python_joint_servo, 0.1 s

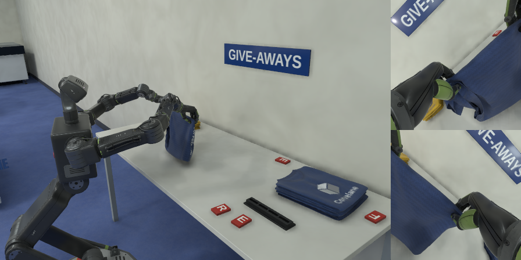R joints 102 10 -84 72 62 -61 47, 631 73 266, 26 11 -96, 88 38 28, 0, tips 20 48 120, 23 63 126, 5 61 125, -13 56 122, -28 56 110. L joints 98 61 -76 105 61 -72 48, 573 295 263, 27 0 -96, -96 -5 -27, 1, tips 19 -46 121, 20 -64 127, 5 -60 126, -13 -54 122, -28 -55 109. Torso joints 338. Base. Camera 112 -1547 828, 30 89 -34, 94 -33 -3
right.servo_j([1.781, 0.172, -1.461, 1.262, 1.088, -1.065, 0.812])
right.gripper.move(0.000)
right.move_thumb(0.020, 0.048, 0.120)
right.move_index(0.023, 0.063, 0.126)
right.move_middle(0.005, 0.061, 0.125)
right.move_ring(-0.013, 0.056, 0.122)
right.move_little(-0.028, 0.056, 0.110)
left.servo_j([1.715, 1.061, -1.330, 1.824, 1.062, -1.263, 0.845])
left.gripper.move(0.001)
left.move_thumb(0.019, -0.046, 0.121)
left.move_index(0.020, -0.064, 0.127)
left.move_middle(0.005, -0.060, 0.126)
left.move_ring(-0.013, -0.054, 0.122)
left.move_little(-0.028, -0.055, 0.109)
torso.move(0.338)
base.move(0.000, 0.000, 0.000)

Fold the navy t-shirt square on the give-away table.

right.servo_j([1.786, 0.227, -1.452, 1.314, 1.074, -1.083, 0.830])
right.move_thumb(0.022, 0.078, 0.101)
right.move_index(0.020, 0.035, 0.114)
right.move_middle(0.005, 0.047, 0.119)
right.move_ring(-0.013, 0.055, 0.121)
left.servo_j([1.716, 1.013, -1.322, 1.816, 1.043, -1.267, 0.868])
left.gripper.move(0.000)
left.move_thumb(0.022, -0.079, 0.098)
left.move_index(0.020, -0.034, 0.113)
left.move_middle(0.005, -0.046, 0.119)
left.move_ring(-0.012, -0.053, 0.121)
